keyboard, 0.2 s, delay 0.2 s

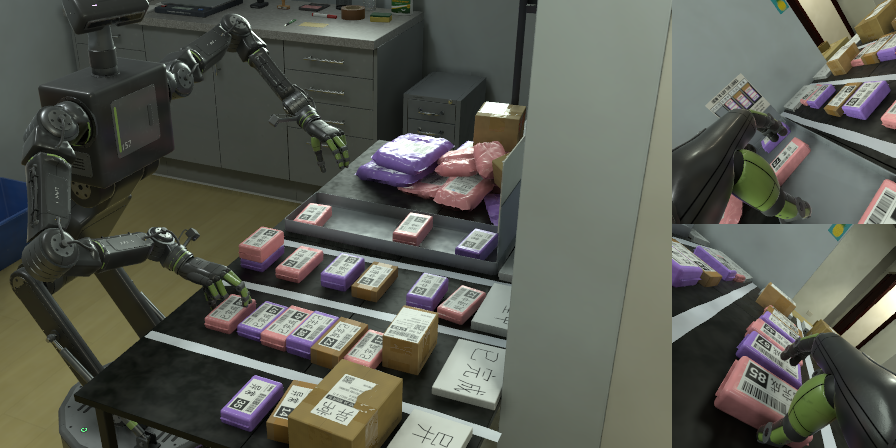R -264 1031 1642, 40 89 -20, 80 -45 -39, 85, tips 15 -3 124, 24 96 126, 6 96 125, -10 39 65, -22 39 59. L -24 891 2133, 28 90 -32, -57 43 70, 85, tips 15 3 124, 24 -96 126, 7 -97 125, -10 -40 66, -22 -39 60. Base. Camera 1073, -1 45 89, 100 2 0

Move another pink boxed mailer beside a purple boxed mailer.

R> x1
